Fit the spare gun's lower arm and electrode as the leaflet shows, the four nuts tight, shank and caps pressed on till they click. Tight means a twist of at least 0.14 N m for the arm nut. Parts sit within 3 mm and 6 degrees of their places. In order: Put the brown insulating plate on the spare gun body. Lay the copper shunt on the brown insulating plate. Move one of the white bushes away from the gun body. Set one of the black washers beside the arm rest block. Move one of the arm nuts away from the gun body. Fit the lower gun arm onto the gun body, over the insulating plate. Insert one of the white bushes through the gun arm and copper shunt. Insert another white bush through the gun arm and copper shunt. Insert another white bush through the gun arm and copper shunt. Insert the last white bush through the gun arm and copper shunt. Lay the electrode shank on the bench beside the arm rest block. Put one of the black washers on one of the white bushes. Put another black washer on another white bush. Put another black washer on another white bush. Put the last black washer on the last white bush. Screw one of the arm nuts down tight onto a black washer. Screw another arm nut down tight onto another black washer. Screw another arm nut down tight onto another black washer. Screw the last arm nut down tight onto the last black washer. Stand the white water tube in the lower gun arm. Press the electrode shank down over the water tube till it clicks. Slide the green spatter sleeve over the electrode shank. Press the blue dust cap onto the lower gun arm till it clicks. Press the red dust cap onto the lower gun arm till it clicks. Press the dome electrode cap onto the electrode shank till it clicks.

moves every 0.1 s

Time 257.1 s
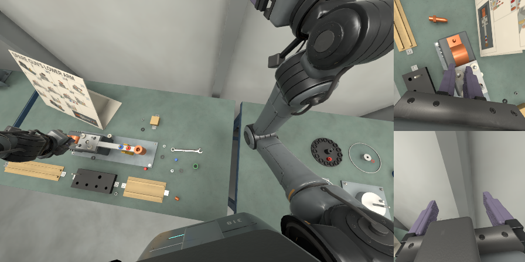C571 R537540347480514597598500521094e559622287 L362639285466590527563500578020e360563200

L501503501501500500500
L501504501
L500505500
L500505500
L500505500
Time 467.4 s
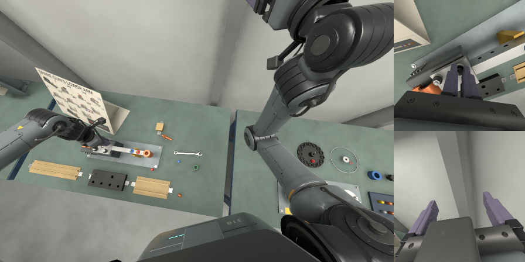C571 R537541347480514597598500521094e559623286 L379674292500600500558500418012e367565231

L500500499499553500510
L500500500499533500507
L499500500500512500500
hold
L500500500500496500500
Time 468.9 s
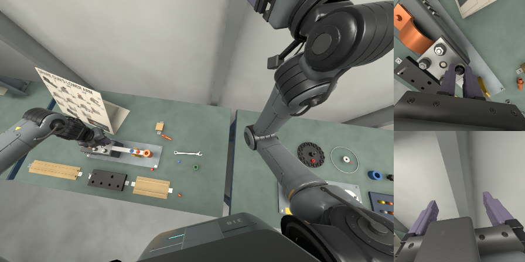C571 R537541347480514597598500521094e559622286 L379673292500600500580500559019e366570228

L500500500500443501500e500503499
L500500500500443501500
L500500500500443500500
L500501499500442500500
L500500500500442500500
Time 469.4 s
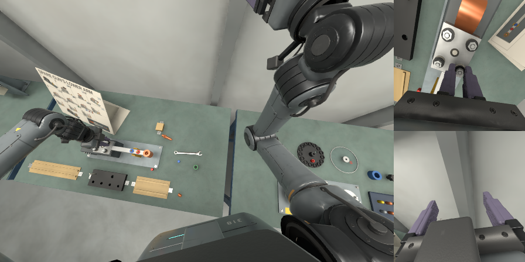C571 R537541347480514597598500521094e559623286 L379673292500600500484500599019e366574227

L500500501500443500500e500503499
L500500500500443500500
L500500500500443500500
L500500500500443500500
L500500500500443500500e500503499
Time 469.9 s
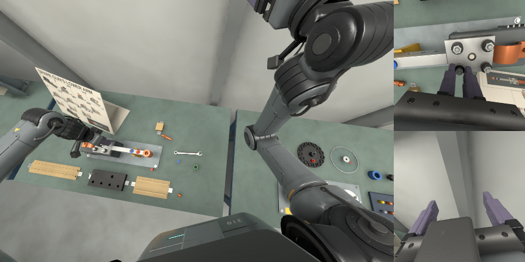C571 R537541347480514597598500521094e559622286 L379673292500600500405500532019e366576226

L500500500500442500500
L500500500500442500500
L500500499500443500500
L500500500500447500481
L500500500500467500500e500500500
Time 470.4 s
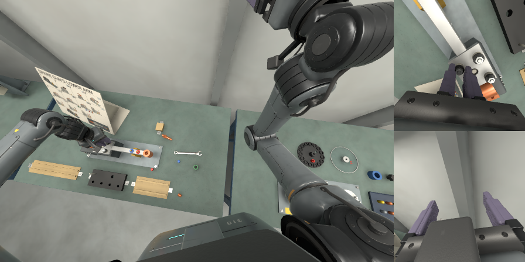C571 R537541347480514597598500521094e559623286 L379673292500600500423500436019e366579225

L500500500500489500500
hold
hold
hold
L499500500500504500500
L499500500500524501500
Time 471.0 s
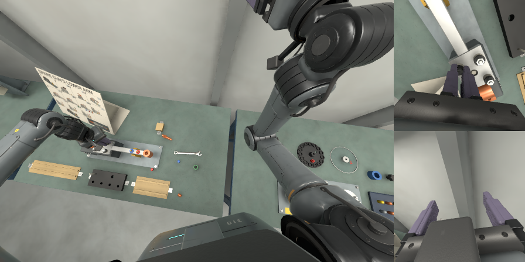C571 R537541347480514597598500521094e559623286 L379673292500600500421500439012e366579226

L499500500500546501500
L500500500500555500500
L500500500500557500500e500494503
L500500500500557500500
L500500500500557500500
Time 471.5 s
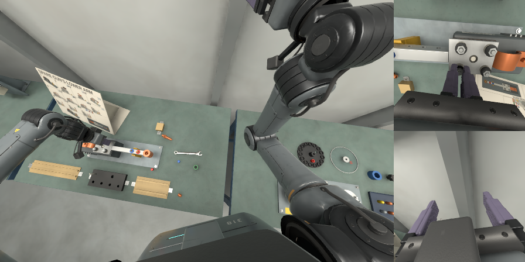C571 R537541347480514597598500521094e559623286 L379673292500600500407500538012e366576226

L500500500500557501500
L500500500500557501500e500493502
L500500500500557500500
L500500500499557500500
L500500500499558500500
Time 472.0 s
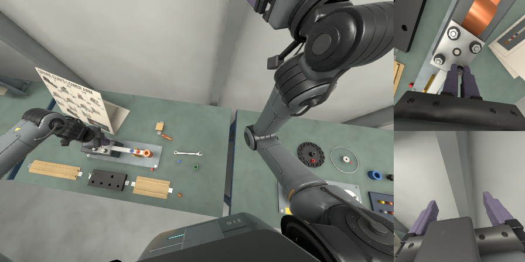C571 R537541347480514597598500521094e559623286 L379673292500600500490500600012e366574227

L500500500500558500500e500493502
L500500500500557500500
L500500500500557500500
L500500499500557500500
L500500499500557500500e500493504
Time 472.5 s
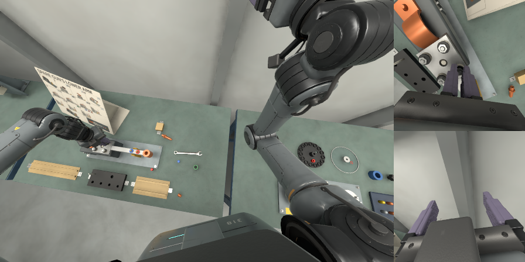C571 R537540347480514597598500521094e559622286 L379673292500600500584500555012e366570228

L500500499500558500500
L500500499499558500500
L500500499499557500500
L500500499500557500500e501491503
L500500499500557500500
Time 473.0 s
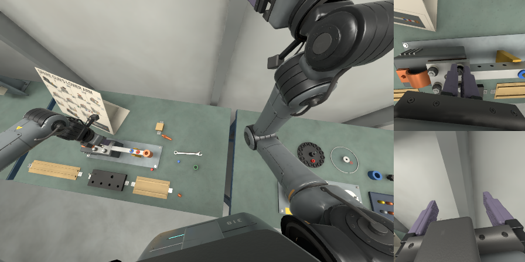C571 R537541347480514597598500521094e559623286 L379674292500600500587500451012e366567230

L500500499499557500500
L500500499499557500500
L499500499500553500510
L499500499500534500507
hold
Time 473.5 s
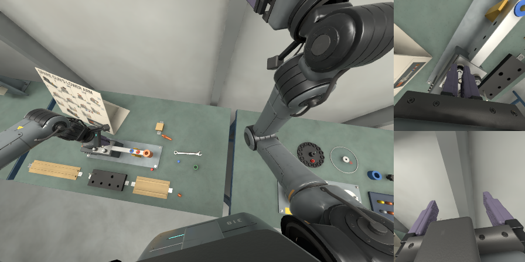C571 R537541347480514597598500521094e559623286 L379674292500600500522501402012e367564231

L499500500499502500500
hold
L500500500
hold
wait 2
L500500500500477500500
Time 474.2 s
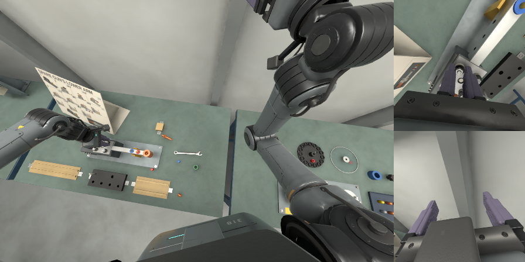C571 R537541347480514597598500521094e559623286 L379674292500600500521500402019e367564231

L500500500500454500500e499503498
L500500500500445501500
L500500501500445501500
L500500500501445500500
L500500500501445500500
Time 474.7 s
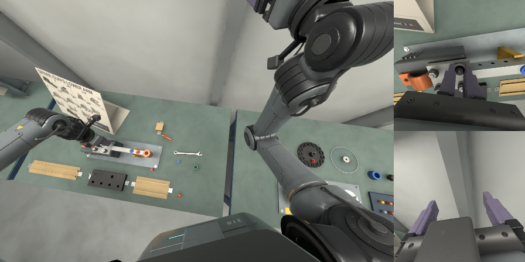C571 R537541347480514597598500521094e559623286 L379673292500600500593500462019e366567230

L500500499500445500500
L500500500500445500500e499504500
L500500500500445500500
L500500500500449500497
L500500500500468500500
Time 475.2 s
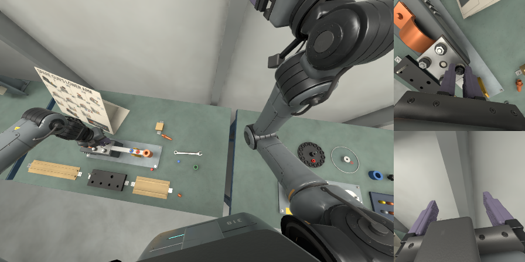C571 R537540347480514597598500521094e559622287 L379673292500600500580500560019e366570228

L500501500
L500501501
L500502500500500500484
hold
hold
hold
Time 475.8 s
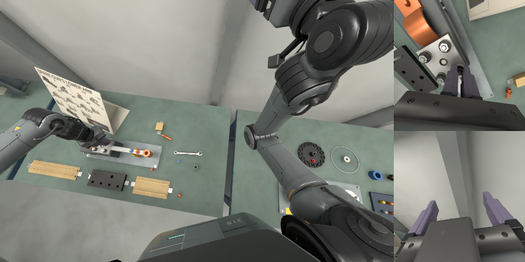C571 R537540347480514597598500521094e559622286 L379673292500600500574500568012e366570228

L500502499500504500500
L500502499500520500500
L500502499500537500500
L500502499500544500500e501493504
L500502499500546501500
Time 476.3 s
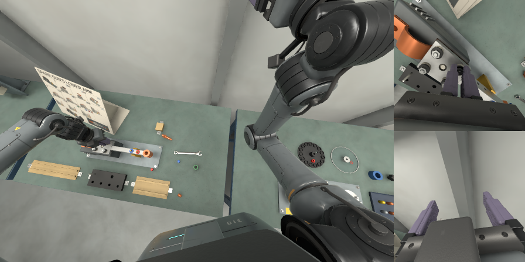C571 R537540347480514597598500521094e559622286 L379673292500600500596500530012e366569229

L500502499500546501500
L500502499500546500500
L500502499499546500500
L500502499499544501500
L500501499500537500500
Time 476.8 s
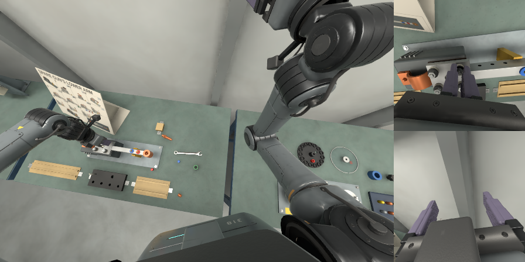C571 R537541347480514597598500521094e559623286 L379674292500600500586500448012e367567230

L500499499500529500500e501494501
L499499499500526500500
L499498499500526500500
L499498499500517500500
hold
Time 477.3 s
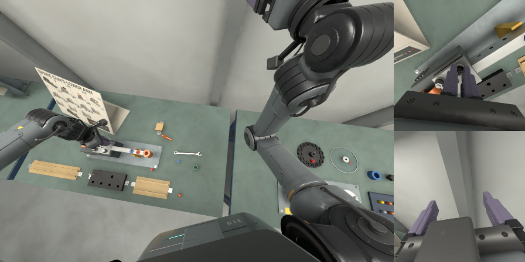C571 R537541347480514597598500521094e559623286 L379674292500600500554500416012e367566231

hold
L499499500500520501500
L499499500500536501500
L499499499500526500500
L499499499500510500500
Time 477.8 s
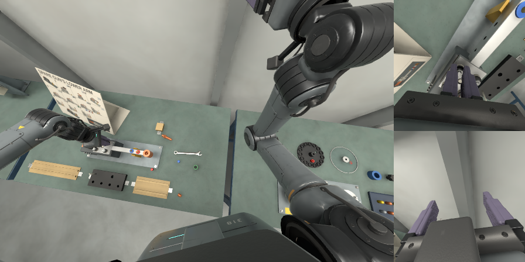C571 R537541347480514597598500521094e559623286 L379674292500600500523500403013e367565231

hold
hold
L499499500500515500500e502495503
L499499500500527500500
L499499500500520501500
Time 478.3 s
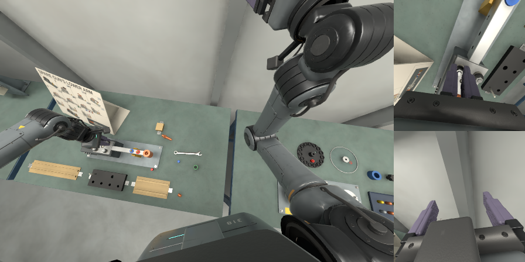C571 R537541347480514597598500521094e559623286 L379674292500600500502500400013e367563232

hold
L499499500500502500500
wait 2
L499499500500500500510
L499499500500500500506
hold
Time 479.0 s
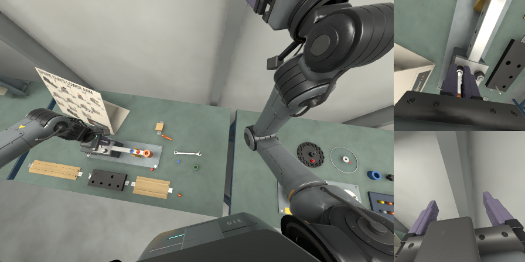C571 R537541347480514597598500521094e559623286 L379674292500600500495500400013e367563232

hold
hold
hold
L501500500500488500500
L500500500500467500500
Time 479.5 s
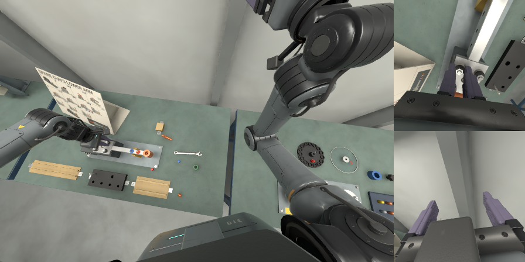C571 R537541347480514597598500521094e559623286 L379674292500600500502500400019e367563232

L500501500500452500500
L500500500500448500500
L500500500500448501500e499505498
L500500500500447501500
L500500500500459500481
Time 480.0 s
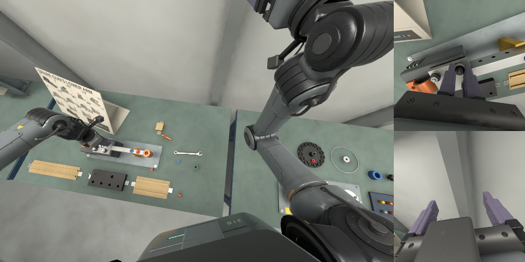C571 R537541347480514597598500521094e559622286 L379673292499600500583500445019e367566230

L500500500500481500500
L500500500500495500500
hold
hold
hold
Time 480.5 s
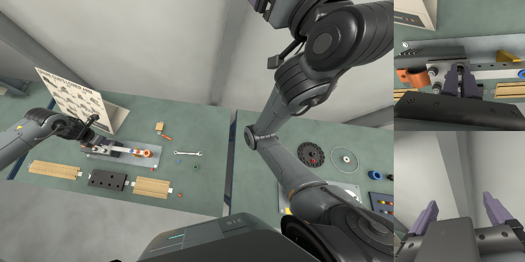C571 R537540347480514597598500521094e559622286 L379673292500600500592500460012e366567230

L500500500500509500500
L500500500500522500500
L500500500500532500500
L500500500500536500500e501493503
L500500500500528500500
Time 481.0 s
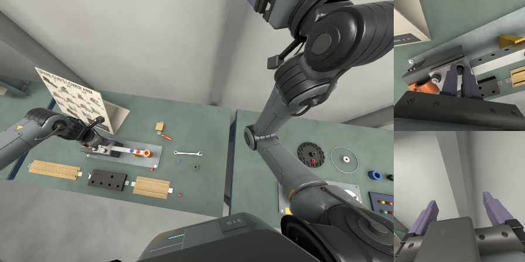C571 R537541347480514597598500521094e559623286 L379674292500600500568500427014e367566231

L500500500500514500500
hold
hold
L500500500500500500510
L500500500500500500506
hold
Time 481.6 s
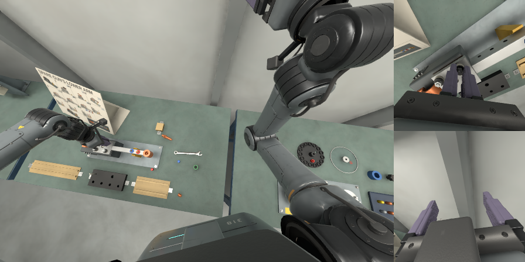C571 R537541347480514597598500521094e559623286 L379674292500600500559500419014e367566231

hold
L500499500
L500494500
L498487497
L490482486500497500500
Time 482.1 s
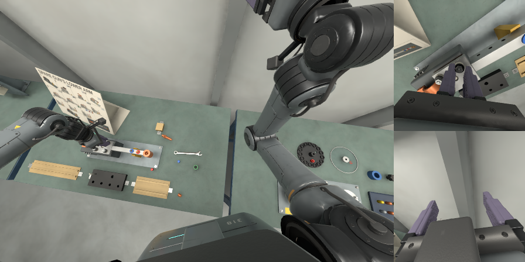C571 R537541347480514597598500521094e559623286 L379671292500600500559500419020e366564229

L481482473500495500497
L474489462500494500500
L472497458500493500500
L472504457500492500500
L471508457500492500500
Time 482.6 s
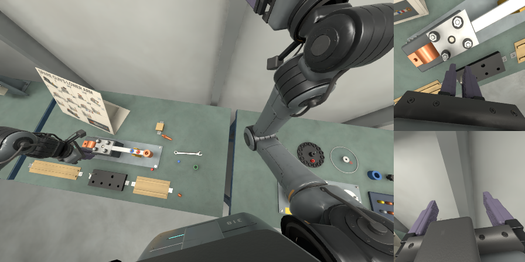C571 R537541347480514597598500521094e559623286 L365667272500600500568501427017e360565206

L471513458500493500500
L472518460499493500500
L476525464499494500500
L480529470500495500500
L487526481
